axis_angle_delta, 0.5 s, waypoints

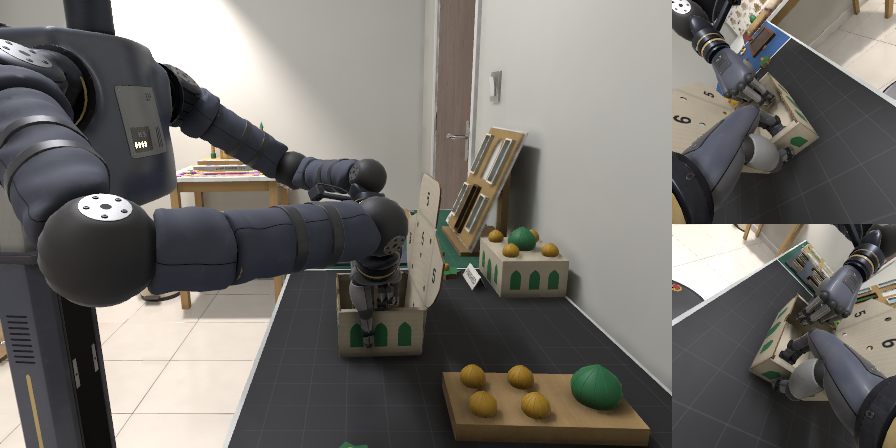R 493 -107 36, 3 3 -100, -12 99 2, 16, tips 13 26 125, 22 57 124, 6 57 123, -10 43 53, -22 42 51. L 479 41 42, 3 -3 -100, -5 100 -4, 3, tips 16 -38 123, 23 -57 123, 7 -56 122, -10 -44 55, -22 -41 51. Base. Camera 532 -797 378, -12 96 -24, 99 11 -2

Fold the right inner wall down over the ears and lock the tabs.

right position: -0.4 -0.2 -3.2; rotation: 0.33 0.94 -0.11 2.4; gripper: 0.2; thumb: 0.3 2.1 -0.6; index: 0.0 0.0 0.0; middle: 0.0 0.0 0.0; ring: 0.0 -0.1 0.3; little: 0.1 0.0 0.1
left position: -0.1 0.1 -2.0; rotation: 0.05 0.99 0.14 2.0; gripper: 0.0; thumb: 0.4 -3.5 -1.9; index: -0.2 1.2 -0.5; middle: -0.2 1.2 -0.6; ring: 0.0 0.0 0.1; little: 0.1 0.0 -0.1
base: 0.0 0.0 0.0
